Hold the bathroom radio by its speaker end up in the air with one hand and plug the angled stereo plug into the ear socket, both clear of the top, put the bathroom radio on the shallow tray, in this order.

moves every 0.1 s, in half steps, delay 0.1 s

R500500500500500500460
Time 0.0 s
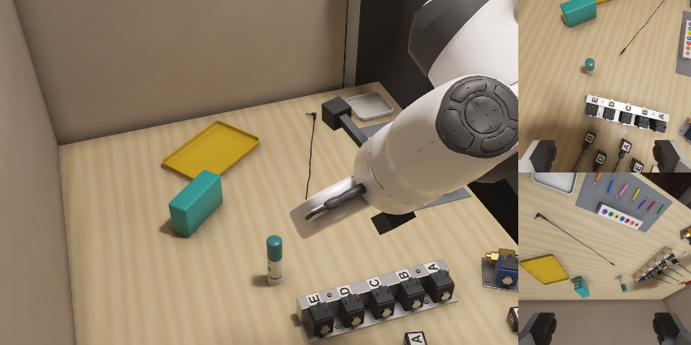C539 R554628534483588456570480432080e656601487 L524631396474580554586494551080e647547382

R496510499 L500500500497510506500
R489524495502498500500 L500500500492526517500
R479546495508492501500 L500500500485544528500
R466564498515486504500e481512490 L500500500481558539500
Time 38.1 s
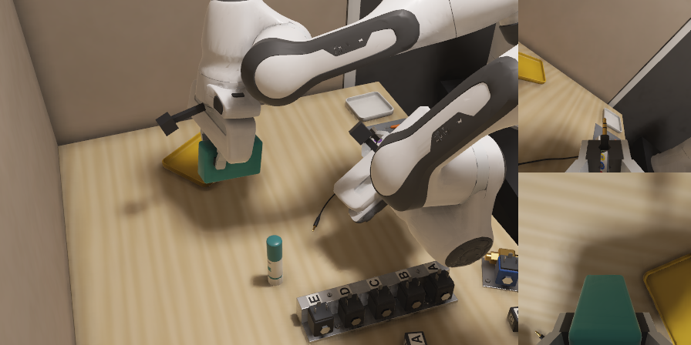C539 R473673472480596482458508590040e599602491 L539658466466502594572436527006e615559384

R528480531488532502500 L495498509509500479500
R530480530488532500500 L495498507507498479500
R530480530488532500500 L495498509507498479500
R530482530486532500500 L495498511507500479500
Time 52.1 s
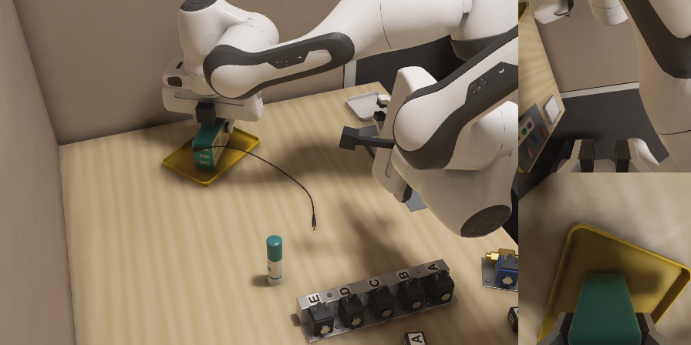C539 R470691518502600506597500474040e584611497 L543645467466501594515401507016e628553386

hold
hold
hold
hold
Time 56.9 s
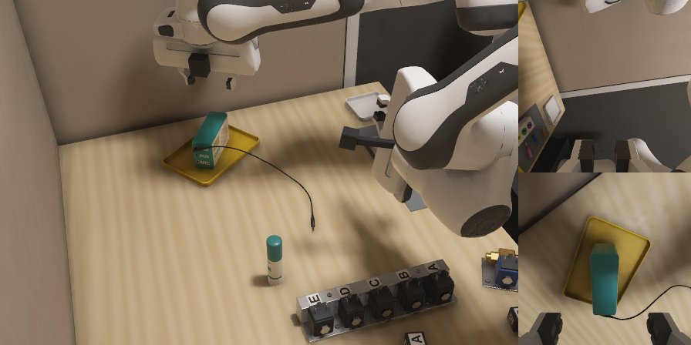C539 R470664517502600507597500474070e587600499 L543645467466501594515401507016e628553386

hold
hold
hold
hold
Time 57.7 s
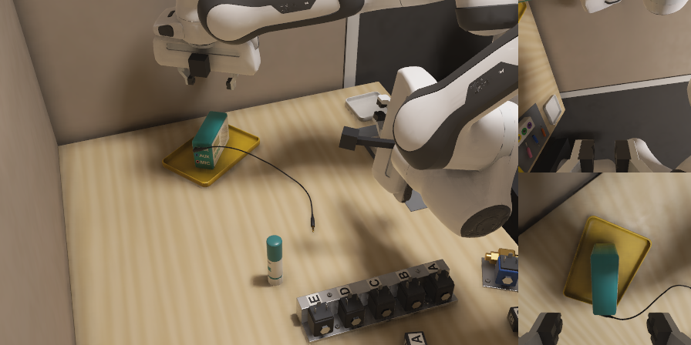C539 R470664517502600507597500474070e587600499 L543645467466501594515401507016e628553386

done
